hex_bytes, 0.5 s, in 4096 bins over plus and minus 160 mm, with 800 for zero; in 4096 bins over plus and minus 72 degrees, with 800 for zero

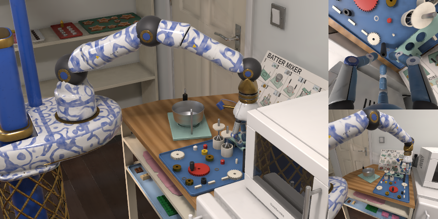R 235 830 1381, 0 100 -1, 81 1 58, 30, tips 0 -23 146, 20 12 146, -20 11 147. Base. Camera 1753, -2 45 89, 100 4 0

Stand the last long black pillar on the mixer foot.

7FE7FF872800800800C9E800800800800800800800800800800800800
